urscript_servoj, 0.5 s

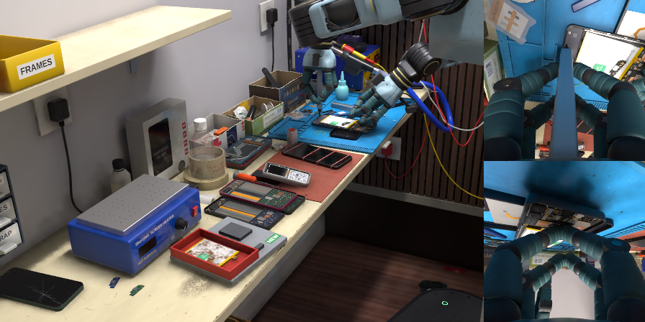R joints 18 44 -70 122 3 -49 -49, 379 -23 41, 54 47 -70, -66 75 -1, 0, tips 17 -9 128, 19 1 126, -19 5 130, -19 -5 129. L joints 70 2 -86 61 -112 92 -95, 492 7 81, -4 15 -99, -91 -42 -3, 7, tips 19 13 131, 19 -10 131, -19 -3 129, -19 7 131. Torso joints 691. Base. Camera -528 1255 645, 66 -62 -42, -70 -71 -5
servoj([0.3189, 0.7609, -1.2147, 2.1365, 0.0598, -0.8538, -0.8604]) # right
rq_move(255) # right
set_thumb([0.017, -0.009, 0.128]) # right
set_index([0.019, 0.001, 0.126]) # right
set_middle([-0.019, 0.005, 0.130]) # right
set_ring([-0.019, -0.005, 0.129]) # right
servoj([1.2149, 0.0414, -1.5048, 1.0729, -1.9468, 1.5992, -1.6631]) # left
rq_move(239) # left
set_thumb([0.019, 0.013, 0.131]) # left
set_index([0.019, -0.010, 0.131]) # left
set_middle([-0.019, -0.003, 0.129]) # left
set_ring([-0.019, 0.007, 0.131]) # left
set_torso([0.691])
set_base([0.000, 0.000, 0.0000])

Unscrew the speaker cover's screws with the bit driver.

servoj([0.3174, 0.7558, -1.2181, 2.1097, 0.0655, -0.8348, -0.8602]) # right
set_thumb([0.019, 0.002, 0.124]) # right
set_index([0.019, -0.012, 0.119]) # right
set_middle([-0.019, -0.014, 0.118]) # right
set_ring([-0.019, 0.014, 0.118]) # right
servoj([1.1302, 0.0272, -1.3459, 1.0006, -1.9123, 1.6024, -0.4807]) # left
rq_move(255) # left
set_thumb([0.019, -0.002, 0.124]) # left
set_index([0.018, 0.014, 0.118]) # left
set_middle([-0.019, 0.015, 0.118]) # left
set_ring([-0.019, -0.015, 0.118]) # left
set_torso([0.689])
set_base([0.000, 0.000, -0.0001])
